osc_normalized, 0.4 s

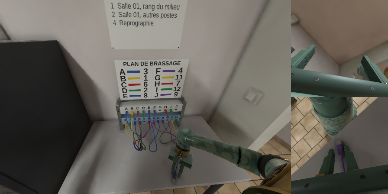R 258 -279 853, -29 34 -89, 77 64 0, 24. L 219 349 1302, 0 -14 99, -90 -44 -6, 110. Base. Head -25 32. Camera 124 -38 1467, 77 -36 -53, -42 -91 0

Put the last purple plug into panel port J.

[-0.012, 0.014, -0.053, 0.001, 0.002, -0.009, 0.57, 0.000, 0.000, 0.000, 0.000, 0.000, 0.000, -1.00, 0.000, 0.000, 0.000, 0.000, 0.000]
